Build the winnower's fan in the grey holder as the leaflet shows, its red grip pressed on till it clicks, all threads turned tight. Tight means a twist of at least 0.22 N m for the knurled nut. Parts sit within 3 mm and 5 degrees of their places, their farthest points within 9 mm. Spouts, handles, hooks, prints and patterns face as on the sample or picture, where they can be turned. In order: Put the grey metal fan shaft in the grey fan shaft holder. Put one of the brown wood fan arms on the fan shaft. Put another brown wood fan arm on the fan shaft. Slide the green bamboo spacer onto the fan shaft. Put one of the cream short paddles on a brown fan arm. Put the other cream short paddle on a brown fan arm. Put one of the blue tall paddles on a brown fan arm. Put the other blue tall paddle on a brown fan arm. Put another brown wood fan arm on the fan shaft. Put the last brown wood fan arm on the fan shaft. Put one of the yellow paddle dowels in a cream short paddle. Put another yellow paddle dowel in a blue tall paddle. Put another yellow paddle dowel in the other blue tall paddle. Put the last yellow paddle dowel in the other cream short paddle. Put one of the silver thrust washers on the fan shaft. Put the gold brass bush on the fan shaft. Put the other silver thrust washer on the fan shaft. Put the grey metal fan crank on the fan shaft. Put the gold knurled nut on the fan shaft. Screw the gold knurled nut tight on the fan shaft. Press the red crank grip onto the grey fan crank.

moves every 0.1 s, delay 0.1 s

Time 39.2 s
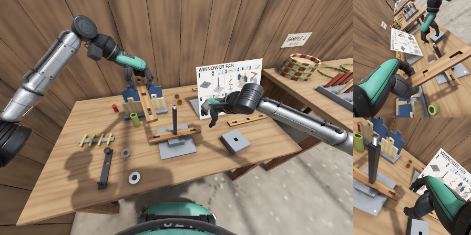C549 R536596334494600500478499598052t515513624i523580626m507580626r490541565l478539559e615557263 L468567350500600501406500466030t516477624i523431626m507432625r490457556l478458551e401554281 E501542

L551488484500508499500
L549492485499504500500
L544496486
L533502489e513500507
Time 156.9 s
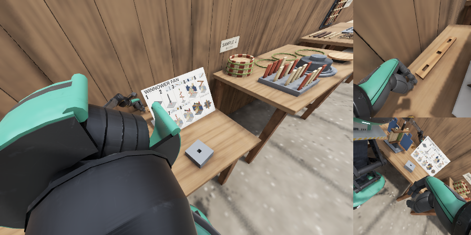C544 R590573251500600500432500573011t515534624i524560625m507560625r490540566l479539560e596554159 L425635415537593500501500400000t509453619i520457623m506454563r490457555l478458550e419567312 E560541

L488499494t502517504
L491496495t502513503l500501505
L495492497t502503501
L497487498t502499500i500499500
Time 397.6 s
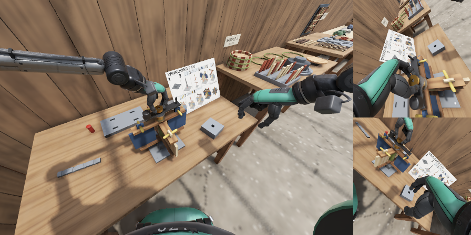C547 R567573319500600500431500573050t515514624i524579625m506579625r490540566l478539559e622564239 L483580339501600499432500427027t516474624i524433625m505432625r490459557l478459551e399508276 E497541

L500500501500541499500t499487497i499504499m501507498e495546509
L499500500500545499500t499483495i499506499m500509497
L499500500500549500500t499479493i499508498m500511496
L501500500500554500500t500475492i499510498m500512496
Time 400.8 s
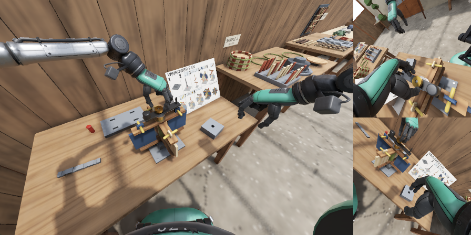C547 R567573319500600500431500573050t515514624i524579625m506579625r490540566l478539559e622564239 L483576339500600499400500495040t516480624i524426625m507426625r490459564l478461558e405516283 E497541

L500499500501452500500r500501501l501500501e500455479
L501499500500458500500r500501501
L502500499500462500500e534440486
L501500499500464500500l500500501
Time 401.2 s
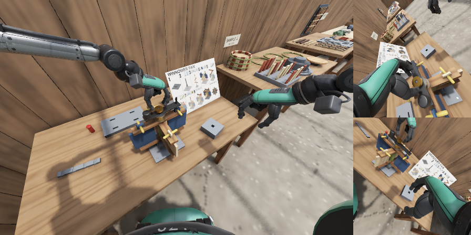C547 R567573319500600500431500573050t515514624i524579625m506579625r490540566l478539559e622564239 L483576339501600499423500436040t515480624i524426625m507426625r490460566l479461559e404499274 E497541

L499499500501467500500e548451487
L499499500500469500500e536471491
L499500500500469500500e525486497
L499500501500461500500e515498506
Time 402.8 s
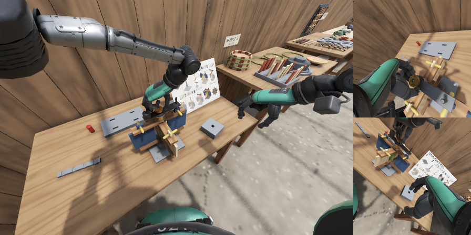C547 R567573319500600500431500573050t515514624i524579625m506579625r490540566l478539559e622564239 L482580339500600500600500503040t515480624i524426625m507426625r490460566l479460560e444505293 E497541

hold
L500500500500502499500t500499500m500502500
L500500500500503499500t500495500i500504500m500505500
L500500500500504500500m500505500
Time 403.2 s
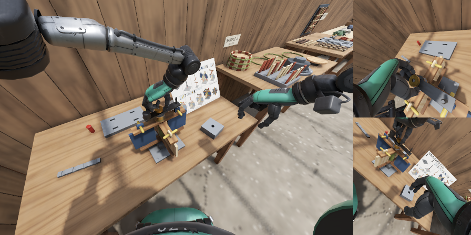C547 R567573319500600500431500573050t515514624i524579625m506579625r490540566l478539559e622564239 L482580339501600500600499501039t515480624i524426625m507427625r490460566l479460560e444505293 E497541

L500500500500504500500t500496500i500504500m500505500
L500499500500505500500t500501500i500504500m500504500
L500499500500508500500i500504500m500501500
L500500500500516500500t501491498m500504498
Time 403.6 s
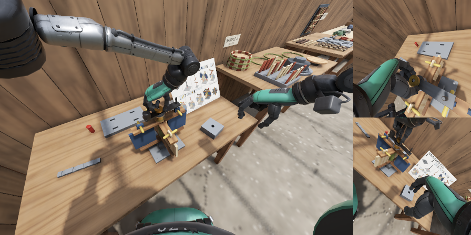C547 R567573319500600500431500573050t515514624i524579625m506579625r490540566l478539559e622564239 L482580339501600499600499495031t515477624i524431625m506431626r490460566l479460560e443505293 E497541

L500500500500525500500t502474493i498510497m499512495r500499498l500500498
L500500500500539500500t503469490i498513496m499515494r500500497
L500500500500551500500t502472491r500500497l501500497e462494491
L500499500500557500500i498514496r500500497
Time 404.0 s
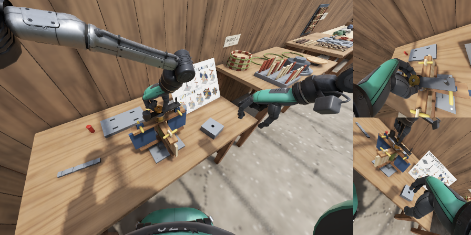C547 R567573319500600500431500573050t515514624i524579625m506579625r490540566l478539559e622564239 L482581339501600499588499453027t515474624i524432625m505433625r490460564l478460558e437502291 E497541

L499499500500557500500t502471489i498515495m500515494r500500497l501499498
L500499500500557500500t503470489r500500497l500500498e452499481
L500499500500558500500t502472490i498514496m500514495r500500497l500500498
L500500500500558499500t502474491i498513496m500513495l500500498e454507477
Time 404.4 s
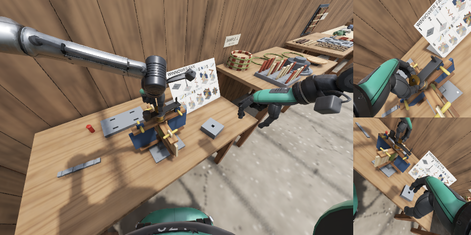C547 R567573319500600500431500573050t515514624i524579625m506579625r490540566l478539559e622564239 L483581339500600499526499404027t515474624i524432625m505433625r490460560l479460555e419501285 E497541

L500500500500557499500t501477493i498512497m500512496r500499497l500499498
L500500500500551499500t501479494i499511497m500511496l500499498
L500500500500544500500t501481494i499510497m501510496l500499498
L501500500500540499500t501482495m501510497r499499499
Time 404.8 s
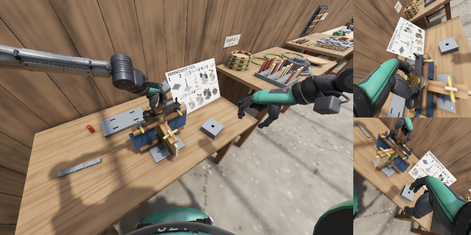C547 R567573319500600500431500573050t515514624i524579625m506579625r490540566l478539559e622564239 L483581339501600499453499412027t515474624i524432625m505433625r490459557l478459552e403505277 E497541

L501499500500540499500t501483496i499509498m500509497l500499499
L500499500501539499500i499508498r500499499e489538505
L500500500501540500500t501479494i498509498m500510496r500498499e495544508
L500500500500544500500t501482495i498507498m500508497
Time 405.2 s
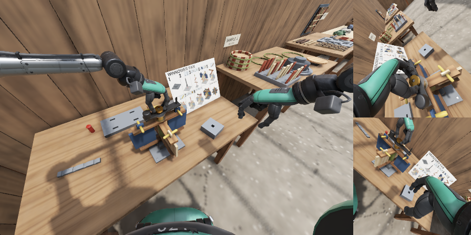C547 R567573319500600500431500573050t515514624i524579625m506579625r490540566l478539559e622564239 L483580339501600500414501449028t515475624i524432625m506433625r490458556l478458551e397515276 E497541

L500500499500549500500t501485496
L500500499500553500500t501483495i499508498
L500500499500557500500t501479494i499510497m500510496
L500500500500559500500t501477493i499511497m500511496e547508528
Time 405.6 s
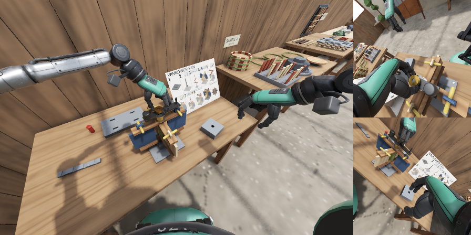C546 R567573319500600500431500573050t515514624i524579625m506579625r490540566l478539559e622564239 L482581339500600500401500515028t515475624i523432625m506433625r490457556l478458551e403528283 E497541

L500500499500559500500m500512496
L500500499500558500500t502477493
L500500499500558501500e557497517
L500500499501558501500m500511496
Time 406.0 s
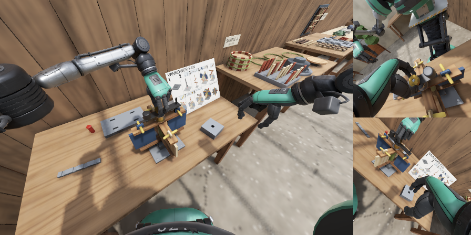C547 R567573319500600500431500573050t515514624i524579625m506579625r490540566l478539559e622564239 L482581339502600499444502583027t514475624i524432625m506433625r490457556l478458551e423532294 E497541

L500500500501556501500e548488507
L499499500501548501500t502478493
L499499500501538502500
L498499500501524502500
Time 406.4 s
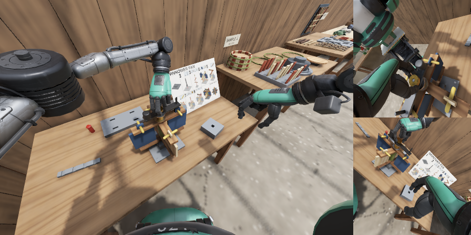C547 R567573319500600500431500573050t515514624i524579625m506579625r490540566l478539559e622564239 L482581339502600499513501599027t515475624i524432625m506433625r490457556l478458551e442527297 E497541

Lt501480494i499510497m500510496
Lt500485496i499507498m500507497
L499499500
Lt500486497i499506499m500506498
Lt500493499i500503499m500503499e502496500
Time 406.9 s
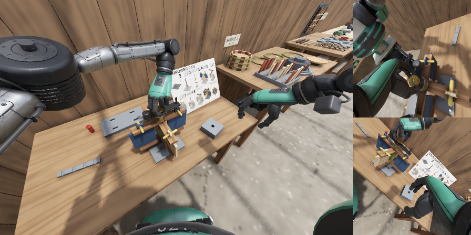C547 R567573319500600500431500573050t515514624i524579625m506579625r490540566l478539559e622564239 L482581339500600499527500596028t514475624i524432625m506433625r490457556l478458551e446523297 E497541

L500499500500498500500t501500500i501500500m500501500
L500500500500497500500t500501500i500499500m500499500
L500500500500496500500t500501500i500498500m500499500
L500497500500489500500t500502500i499498500m500498500
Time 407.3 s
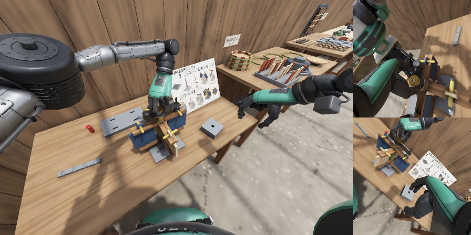C547 R567573319500600500431500573050t515514624i524579625m506579625r490540566l478539559e622564239 L482581340500600500525500597031t514477624i525431625m506432626r490457556l478458551e446522297 E497541

L500493500500479500500t500503500i500496500m500496500
L499490500500465500500t501504500i500497500m500495500r500502504l501502503e478496498
L499489500500452500500t501502500i500497500r500501503l500501503e465493496
L499491500500444500500r500502507l500502505e451492490
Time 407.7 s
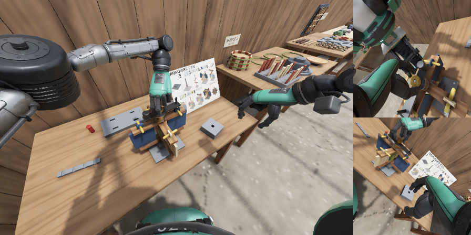C547 R567573319500600500431500573050t515514624i524579625m506579625r490540566l478539559e622564239 L482579339500600500497500600038t514480624i524427625m506428626r490457557l478459552e441522297 E497541

L500496499500441500500r500501504l500501503
L500498499500441499500r500500504
L500500499500441499500m501500500r500500502l501500502
L500499500501441499500r500500502
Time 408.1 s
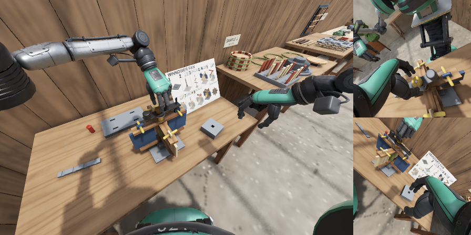C547 R567573319500600500431500573050t515514624i524579625m506579625r490540566l478539559e622564239 L482577339499600499426500567040t515481624i524426625m506426626r490459563l478460556e421520292 E497541

Re500500501 L500499500501441499500r500500502e455484469
L500499500501443499500r500500502l500500502
L500499499501446499500r500501501e479468473
L501499499501451499500
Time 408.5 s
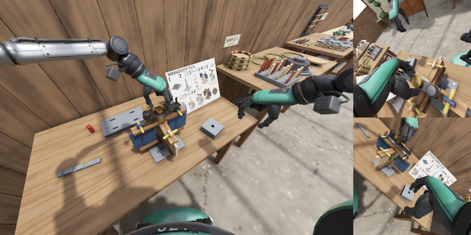C547 R567573319500600500431500573050t515514624i524579625m506579625r490540566l478539559e622564239 L482576339500600499400500491040t515481624i524426625m507426626r490459565l479460558e403514281 E497541

L501499499501457499500e510452483
L501500499500461500500
L501499500500463500500
L500499500500466500500
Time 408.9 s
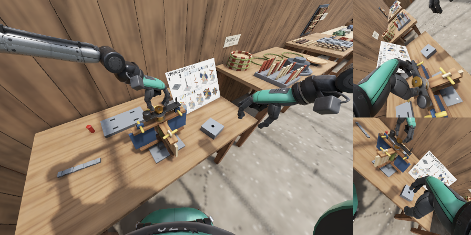C547 R567573319500600500431500573050t515514624i524579625m506579625r490540566l478539559e622564239 L483576339501600499425501434040t515481624i524426625m507426626r490460566l478460560e406495273 E497541

L499499500500467500500e545460489
L499500500500468500500e533478495
L500500500500462500500e518495504
L500500501500452500500e509510515
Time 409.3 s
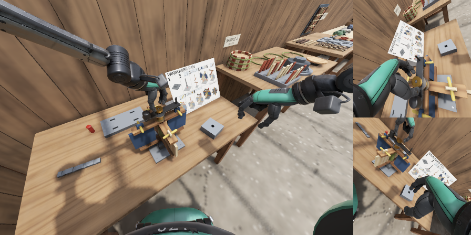C547 R567573319500600500431500573050t515514624i524579625m506579625r490540566l478539559e622564239 L483576339501600499462499408040t515481624i524426625m507426626r490460566l478460560e422479269 E497541

L500499501500444500500e507523526
L501499501500441500500e512530533
L501499500500440500500e524526531
L501500499500440500500e528531531
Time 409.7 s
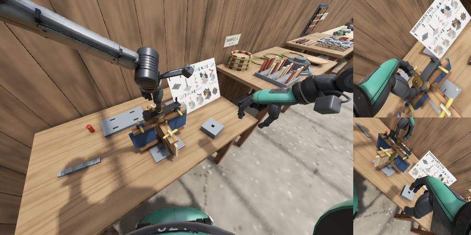C547 R567573319500600500431500573050t515514624i524579625m506579625r490540566l478539559e622564239 L483576339501600499533499406040t515481624i524426625m507426626r490460566l478460560e426486278 E497541

L501503498499441500500e524542532
L500508498499441500500
L499511499499447500500
L500511499499458500500
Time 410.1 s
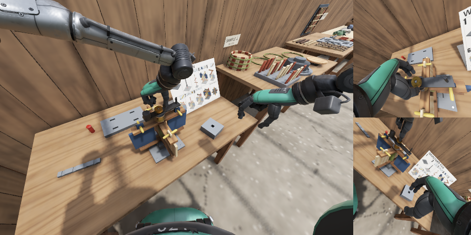C547 R567573319500600500431500573050t515514624i524579625m506579625r490540566l478539559e622564239 L482577340501600500592499461040t515481624i524426625m507426626r490460566l478460560e437500290 E497541

L500509498499473500500e515513506
L500504498499487500500e508503501
L499501499e503500500
hold
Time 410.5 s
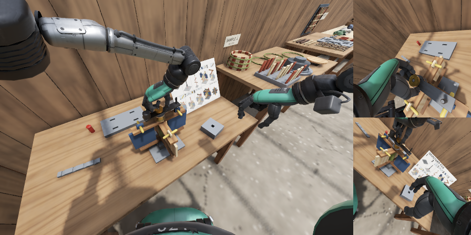C547 R567573319500600500431500573050t515514624i524579625m506579625r490540566l478539559e622564239 L482581339500600499600500503040t515481624i524426625m507426626r490460566l478460560e444505293 E497541

hold
L500500500500502500500t500495500i500504500m500506500
L501500500500503500500
L500500500500504500500t500495500i500504500m500506499
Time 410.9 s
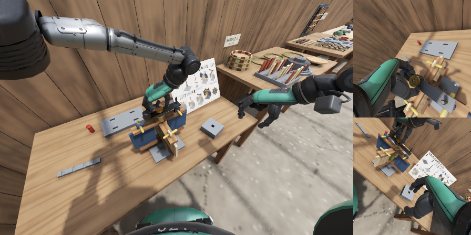C547 R567573319500600500431500573050t515514624i524579625m506579625r490540566l478539559e622564239 L482581339500600499600500502038t515480624i524427625m507427626r490460566l478460560e444505293 E497541

L500499500500504500500t500501500i500504501m500503500
L499499500500505500500i500504501m500501500
L500500500500508500500t501483496i499506498m499508497r500500499l501500499
L500500500500516500500t503467489i498513495m499515493r500500497l500500497
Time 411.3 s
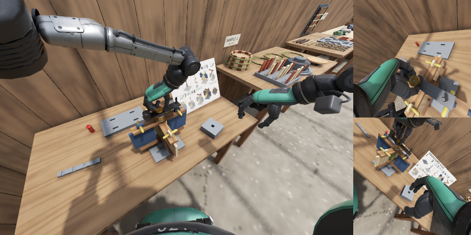C547 R567573319500600500431500573050t515514624i524579625m506579625r490540566l478539559e622564239 L482581339500600499600500497032t515478625i524432626m507432626r490460566l478460560e444505293 E497541

L500500500500526500500t503464487i498515495m499516493l501500497
L499499500500539500500t502472490i498513496m500514495r500500497
L499499500500550499500t502474491m500513495r500500497l501499498e461494491
L500499501500556499500t501475491i498512496l500500498
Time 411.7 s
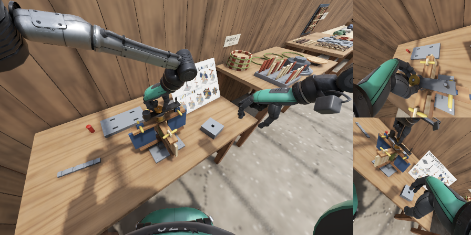C547 R567573319500600500431500573050t515514624i524579625m506579625r490540566l478539559e622564239 L482581339500600499592500462026t516474624i524432625m506434625r490460563l479460557e437502291 E497541

L500499501500558500500t501475492m500512495r500500497l500500498
L500499500501558500500t501478493i499510497m500511496l500500498e451498480
L500499500500558500500t500480494m500510497r500499497l500499498
L500500500500558500500i499509498l500499498e455508478
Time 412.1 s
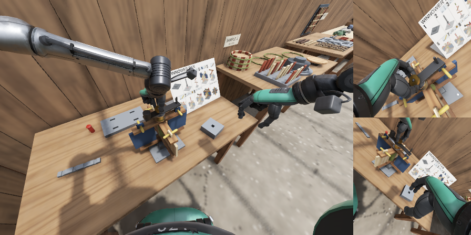C547 R567573319500600500431500573050t515514624i524579625m506579625r490540566l478539559e622564239 L483581339500600499536499407027t516474624i523432625m506434625r490460559l479460554e418501285 E497541

L500500500500557499500t500482495m500509497l500499498
L500499499500551499500i499508498r500499499
L500500500500544499500t500483495l500499499e480511489
L501500500500541499500r499499499
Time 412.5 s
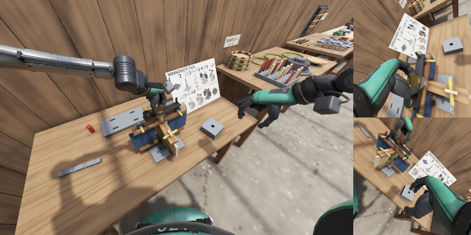C547 R567573319500600500431500573050t515514624i524579625m506579625r490540566l478539559e622564239 L483581339501600499460499408027t515474624i524432625m506433625r490459557l478459552e402506277 E497541

L501499500500540500500t500481495m500510496r499499499e489526501
L501499500501539500500t500479494i499509498e489541506
L501499500500540500500m500511496r500499499e495549509
L500500500500546500500e505551514
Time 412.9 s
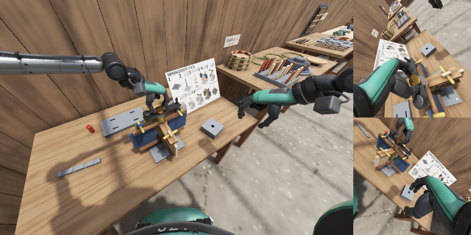C547 R567573319500600500431500573050t515514624i524579625m506579625r490540566l478539559e622564239 L483581339501600500418500443027t515475624i524432625m506433625r490458556l478458551e397515276 E497541

L500500499500553500500
L500500499500557499500
L501499499500558500500
L501500499500559500500e549506528
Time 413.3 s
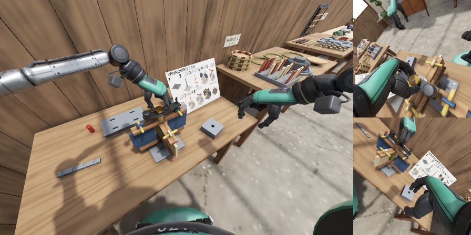C547 R567573319500600500431500573050t515514624i524579625m506579625r490540566l478539559e622564239 L482581339500600500400500510027t515475624i524432625m506433625r490457556l478458551e404531284 E497541

L500500499500559500500t501480494m500510496e554496526
L500499499500559500500
L500500499501558501500e557493517
L500500499501557501500
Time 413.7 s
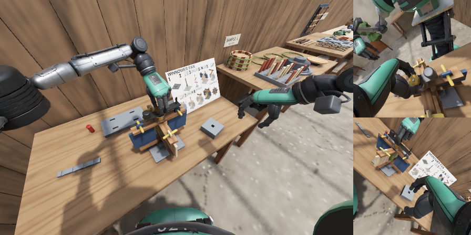C547 R567573319500600500431500573050t515514624i524579625m506579625r490540566l478539559e622564239 L482581339502600499439502579027t515475624i524433625m506433625r490457556l478458551e424532294 E497541

L499500499501555502500e547482506
L499499499501547502500
L498499501501536502500
L498499501500520501500
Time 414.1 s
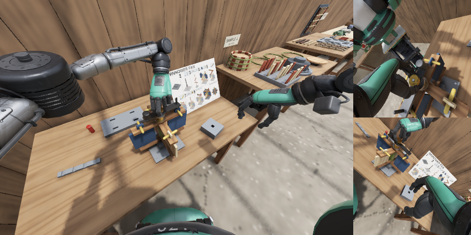C547 R567573319500600500431500573050t515514624i524579625m506579625r490540566l478539559e622564239 L482581339501600499510501600027t515475624i524433625m507434625r490457556l478458551e442527297 E497541

L498499500501508501500
hold
hold
hold
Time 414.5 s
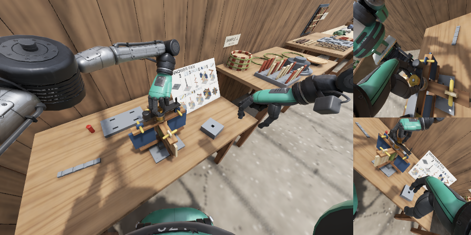C547 R567573319500600500431500573050t515514624i524579625m506579625r490540566l478539559e622564239 L482581339501600500528500596027t515475624i524433625m507434625r490457556l478458551e446523297 E497541

L500499500500499500500t500484496i499506498m499508497
L500499500500497500500t500494499i500502499m500503499
L500499500500496500500t500501500i500499500m500499500
L500498499500495500500t500501500i500499500
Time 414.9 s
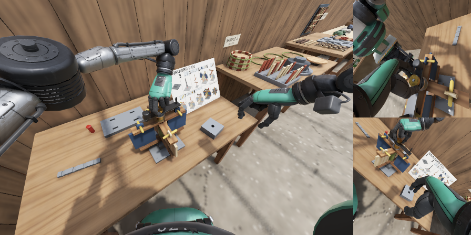C547 R567573319500600500431500573050t515514624i524579625m506579625r490540566l478539559e622564239 L482581340500600500525500597029t515476624i524432625m506433625r490457556l478458551e446523297 E497541

L500495499500486500500t500501500i500498500m500498500e494498500
L500492500500475500500t501501500i500498500m500498500e487495498
L499489500501460500500t501503500i500495500m500494500r500500501l500500501e473494498
L499490500500449500500t501504500r500500503l501502503e460495495
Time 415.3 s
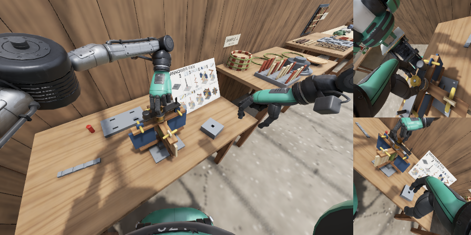C547 R567573319500600500431500573050t515514624i524579625m506579625r490540566l478539559e622564239 L482579340500600500500500600033t515478624i524430625m506430625r490457556l478458551e443522297 E497541

L499493500500443500500t500502500r500503505l501503504e450493490
L500497500500441499500r500502506l500501504e444493485
L500499499500441499500r500500504l500500503e440499480
L500499499500441499500r500500504l500500503
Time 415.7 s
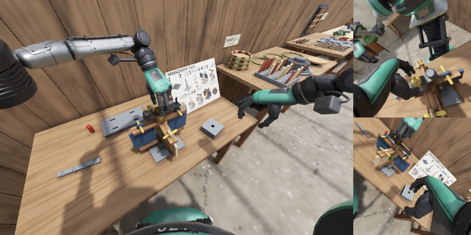C547 R567573319500600500431500573050t515514624i524579625m506579625r490540566l478539559e622564239 L482577340499600500428500570040t515481624i524426625m506426625r490460562l478460556e425519293 E497541

L500499500501441499500r500500502
Re500498500 L500498500501441499500r500500502l500500502e458481469
L500499499501444499500r500500502
L501499499501447499500l501500501e484463474
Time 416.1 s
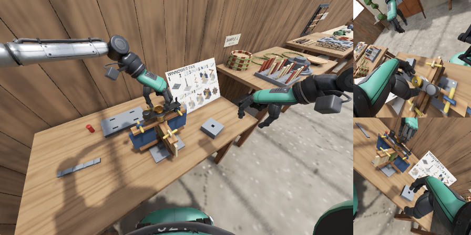C547 R567573319500600500431500573050t515514624i524579625m506579625r490540566l478539559e622564239 L482577339500600499400500494040t515481624i524426625m506426625r490459565l478460558e405516283 E497541

L501500499501453499500
L501499500501459500500l501501501e514450484
L502500500500463500500
L501499500500464500500e546439486
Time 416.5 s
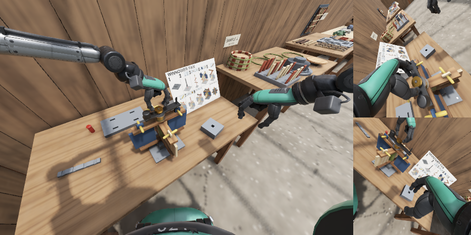C547 R567573319500600500431500573050t515514624i524579625m506579625r490540566l478539559e622564239 L483576339501600500423500436040t515481624i524426625m506426625r490460566l479461560e403500274 E497541

L500499499500466500500e551447487
L499499500500467500500e543464490
L499500500500467500500e528483497
L499500501500459500500e514500507
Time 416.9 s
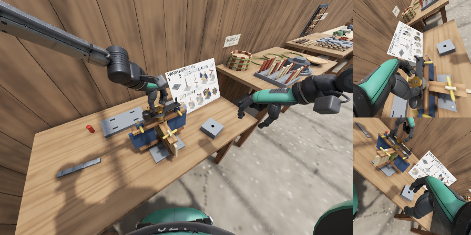C547 R567573319500600500431500573050t515514624i524579625m506579625r490540566l478539559e622564239 L483577339501600499460499408040t515481624i524426625m506426625r490460566l479461560e420480270 E497541

L500499501501449500500e507514519
L501500501501443500500e509525529
L501499500500441500500e522522529
L501500499500441500500e528526530
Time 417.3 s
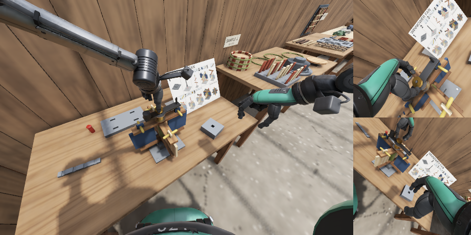C547 R567573319500600500431500573050t515514624i524579625m506579625r490540566l478539559e622564239 L483577339501600500529499404040t515481624i524426625m506426625r490460566l479461560e425484276 E497541

L501500499500440500500e524537532
L500504499499440499500e520549534
L499509499498441499500e525543527
L499511498498450500500e529528517
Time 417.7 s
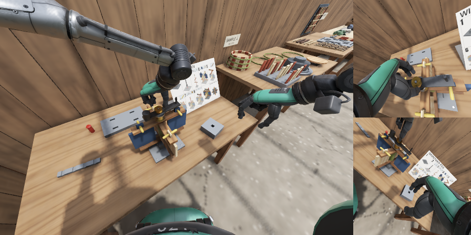C547 R567573319500600500431500573050t515514624i524579625m506579625r490540566l478539559e622564239 L482577340501600500591499458040t515481624i524426625m506426625r490460566l479461560e435497288 E497541

L501512498499462500500e525516509
L501507498500478500500
hold
L499501499
